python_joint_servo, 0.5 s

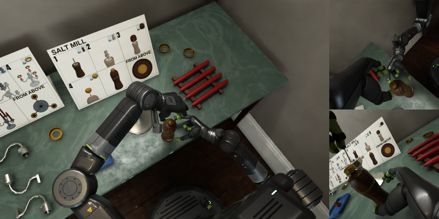R joints -6 17 -9 127 -144 41 -121, 427 -85 70, 31 89 -34, 95 -33 0, 72, tips 15 3 125, 24 90 125, 6 90 126, -10 41 63, -22 40 57. L joints 99 20 -82 86 117 -70 -37, 434 -53 225, 0 0 -100, 22 97 0, 45, tips 16 -16 124, 24 -76 126, 6 -77 125, -10 -40 63, -22 -39 57. Torso joints 273. Base. Camera 170 187 1055, 33 -25 -91, -50 -86 6
right.servo_j([-0.106, 0.295, -0.161, 2.214, -2.515, 0.724, -2.109])
right.gripper.move(0.072)
right.move_thumb(0.015, 0.003, 0.125)
right.move_index(0.024, 0.090, 0.125)
right.move_middle(0.006, 0.090, 0.126)
right.move_ring(-0.010, 0.041, 0.063)
right.move_little(-0.022, 0.040, 0.057)
left.servo_j([1.725, 0.341, -1.433, 1.505, 2.038, -1.221, -0.653])
left.gripper.move(0.045)
left.move_thumb(0.016, -0.016, 0.124)
left.move_index(0.024, -0.076, 0.126)
left.move_middle(0.006, -0.077, 0.125)
left.move_ring(-0.010, -0.040, 0.063)
left.move_little(-0.022, -0.039, 0.057)
torso.move(0.273)
base.move(0.000, 0.000, 0.000)

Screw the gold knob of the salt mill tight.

right.servo_j([-0.175, 0.475, -0.014, 2.307, -2.327, 0.721, -2.078])
right.move_middle(0.006, 0.091, 0.126)
right.move_ring(-0.010, 0.040, 0.065)
right.move_little(-0.021, 0.040, 0.059)
left.servo_j([1.790, 0.426, -1.368, 1.648, 2.078, -1.267, -0.544])
left.gripper.move(0.044)
left.move_middle(0.006, -0.076, 0.125)
left.move_ring(-0.010, -0.040, 0.066)
left.move_little(-0.021, -0.039, 0.059)
